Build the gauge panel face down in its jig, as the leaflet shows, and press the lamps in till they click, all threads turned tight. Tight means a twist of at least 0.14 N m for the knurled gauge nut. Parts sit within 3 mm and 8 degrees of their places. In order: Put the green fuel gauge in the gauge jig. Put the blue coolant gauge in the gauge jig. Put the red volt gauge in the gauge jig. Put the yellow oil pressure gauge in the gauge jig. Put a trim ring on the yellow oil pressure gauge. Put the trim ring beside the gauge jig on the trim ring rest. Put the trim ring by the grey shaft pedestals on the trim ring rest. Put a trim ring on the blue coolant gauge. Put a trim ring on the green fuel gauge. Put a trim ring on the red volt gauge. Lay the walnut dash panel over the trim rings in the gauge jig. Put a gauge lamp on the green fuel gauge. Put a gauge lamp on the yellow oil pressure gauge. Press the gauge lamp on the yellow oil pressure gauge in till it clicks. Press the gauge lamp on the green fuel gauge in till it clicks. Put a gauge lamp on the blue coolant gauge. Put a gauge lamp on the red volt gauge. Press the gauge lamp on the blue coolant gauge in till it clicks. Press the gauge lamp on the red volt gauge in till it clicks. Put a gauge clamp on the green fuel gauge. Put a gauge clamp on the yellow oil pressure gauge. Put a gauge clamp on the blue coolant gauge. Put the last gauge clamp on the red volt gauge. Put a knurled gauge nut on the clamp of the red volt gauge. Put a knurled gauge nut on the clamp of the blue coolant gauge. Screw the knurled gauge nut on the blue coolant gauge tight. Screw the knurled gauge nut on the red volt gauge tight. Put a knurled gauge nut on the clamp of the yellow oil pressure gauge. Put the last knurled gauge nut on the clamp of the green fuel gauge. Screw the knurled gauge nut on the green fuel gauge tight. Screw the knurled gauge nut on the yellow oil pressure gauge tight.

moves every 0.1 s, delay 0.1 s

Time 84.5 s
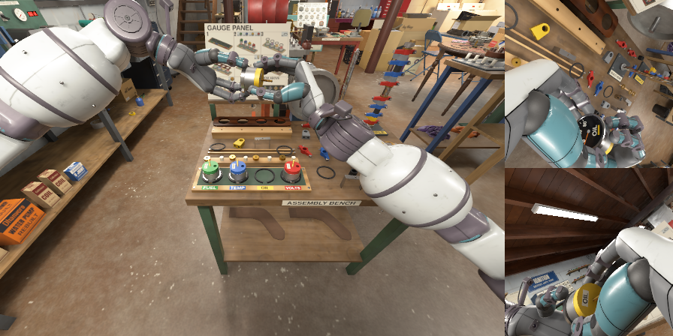C544 R504534368404498527524448582043t521520653i530584654m505584654e633596269 L493536371597499475489409459054t523479653i530405655m505405655e368555293 E500543

Lt500503500i500498500m500497500
Lt500507500i500493500m500493500
Lt499506500i500492500m501492500
Li500495500m500495500
hold
hold
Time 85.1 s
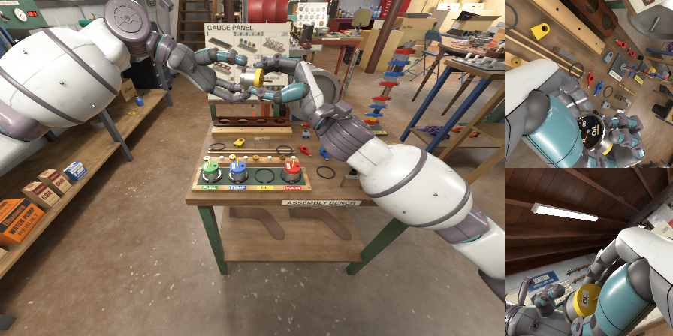C544 R504534368404498527524448582043t521520653i529584654m505583654e633596269 L493536371597499475489409459069t522486653i530398655m505398655e368555293 E500543

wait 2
R507501497499501497500 L489500503
R513503494497502494500 L478501506501501501500
R511505492493504488500e534450495 L472504508506505503500
R504509491489506482500e533437502 L475509509511509506500
R501511492488507480500 L481512508514512508500
